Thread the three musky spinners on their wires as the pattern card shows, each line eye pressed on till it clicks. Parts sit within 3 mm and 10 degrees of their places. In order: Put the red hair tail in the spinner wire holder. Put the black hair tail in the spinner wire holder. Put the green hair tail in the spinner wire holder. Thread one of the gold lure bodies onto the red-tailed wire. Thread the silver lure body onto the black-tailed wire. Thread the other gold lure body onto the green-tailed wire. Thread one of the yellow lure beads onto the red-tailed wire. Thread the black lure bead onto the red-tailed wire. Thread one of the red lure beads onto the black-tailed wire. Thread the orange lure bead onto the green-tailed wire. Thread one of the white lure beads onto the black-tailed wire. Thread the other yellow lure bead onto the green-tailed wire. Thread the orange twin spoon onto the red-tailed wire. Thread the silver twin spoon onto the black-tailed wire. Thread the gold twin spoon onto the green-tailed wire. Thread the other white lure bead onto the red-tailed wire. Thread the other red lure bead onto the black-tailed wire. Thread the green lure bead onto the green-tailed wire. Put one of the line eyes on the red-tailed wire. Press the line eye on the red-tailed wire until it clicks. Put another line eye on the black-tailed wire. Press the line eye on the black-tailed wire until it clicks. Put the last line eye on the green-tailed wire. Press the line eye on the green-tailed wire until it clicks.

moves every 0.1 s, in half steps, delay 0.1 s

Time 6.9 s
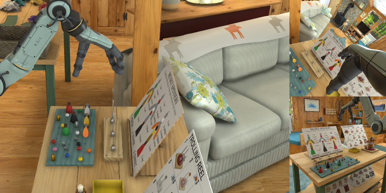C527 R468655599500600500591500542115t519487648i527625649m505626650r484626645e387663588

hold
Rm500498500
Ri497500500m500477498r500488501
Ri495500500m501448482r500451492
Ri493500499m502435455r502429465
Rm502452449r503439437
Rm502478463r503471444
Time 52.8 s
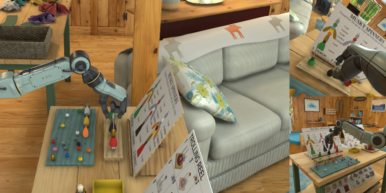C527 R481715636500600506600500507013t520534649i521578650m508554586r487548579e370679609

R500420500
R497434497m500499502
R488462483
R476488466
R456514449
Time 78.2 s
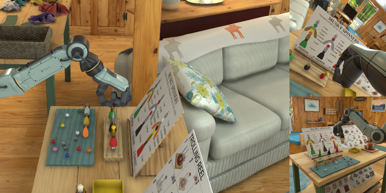C527 R483698610502600500600498507003t522539628i524569631m508553581r487550572e373677599

R497528500502500494500
R500526500501500496500
R500528500
R500540500
R500550500
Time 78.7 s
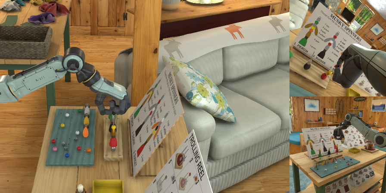C527 R483706610507600501600493507003t522539628i524569631m508553581r487550572e369681598

R500546500t500501500i500499500
R497536500t500499500i500501500
R497520500
R500506500t500499500i500501500
Rt500499500i500501500
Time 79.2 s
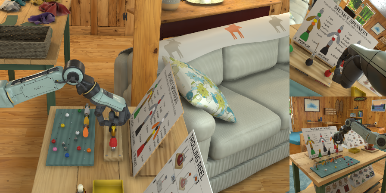C527 R483716610507600501600493507005t522538629i524571631m508553581r487550572e366682598

Rt500496500i499503500
Rt500494500i499508500m500500502r500499502
Rt500496500m500499505r500499504
Rt500499500m500499506r500499505
R500496500t500501500m500500505r500500505
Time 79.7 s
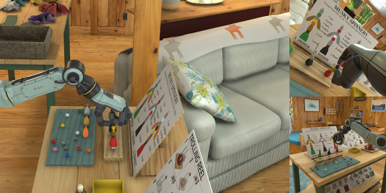C527 R483715610507600501600493507014t522533629i523578631m508553585r487549575e367682598

R500482500m500500503
R500464500m500500502r500500502
R500442500
R497428500
R492438501499496502500
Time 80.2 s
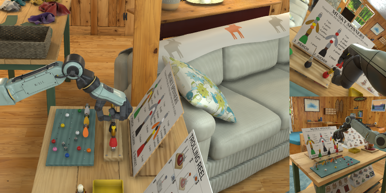C527 R483706610507600501599493507013t522534629i523579631m508552589r487548579e369680598

R482460503500490503500
R460492509500484503500
R437520514499478504500
R421538518499474504500
R412546519499472504500
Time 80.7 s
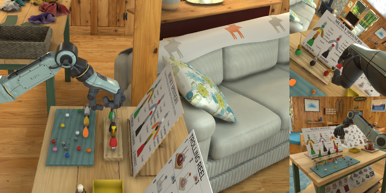C527 R475701612505600501598494519013t522534629i523579631m508552589r487548579e366683598

R410552519499470504500
R411556518499470504500
R412558519499472504500
R414558520499472504500
R415560519499474504500
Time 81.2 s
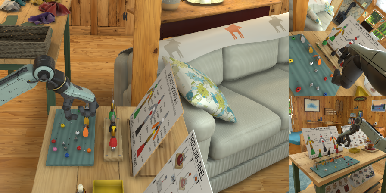C527 R448716617503600501588497547013t522534629i523579631m508552589r487548579e342695597

R421562518499476504500
R431558516500480503500
R443550513500486503500
R457540509500490503500
R469528506
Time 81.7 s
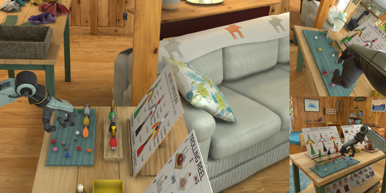C527 R430729622501600500579499561013t522534629i523579631m508552589r487548579e327699596

R485516503500498500500
hold
hold
hold
hold
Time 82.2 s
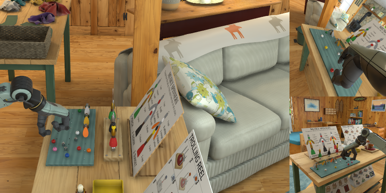C527 R426733622501600500577500563013t522534629i523579631m508552589r487548579e323700596

R498518499
R497536500500500503500
R499542502
R500538500
R500528500
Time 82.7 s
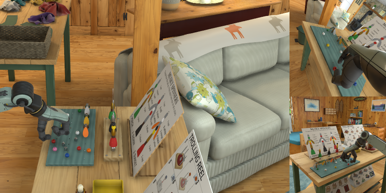C527 R426741622499600500577501563013t522534629i523579631m508552589r487548579e322700596

R500518500t500502500i500498500
R500510500t500505500i500494500
hold
Ri501494500
Ri501494500
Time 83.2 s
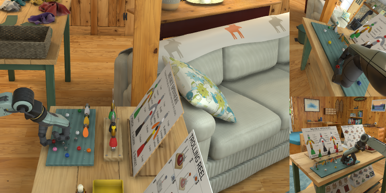C527 R426744622499600500577501563006t522538629i524574631m508552589r487548579e321700596

Rt500501500i501494500
Rt500502500i500494500
R500502500t500499499i500499499
Rt501501499i501499498m500500497r500500497
R498500499m500500496r500500496
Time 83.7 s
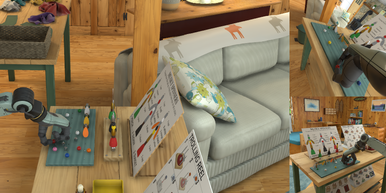C527 R426744622499600500577501563004t522538629i524569631m508552589r487548579e321700596

R500488500t501504499i501496499
R503476500500502500500t500503499m500500496r500500497
R514460501500508500500r500501497
R530448504500512500500m500500497
R552440506500516500500i500498499r500501498
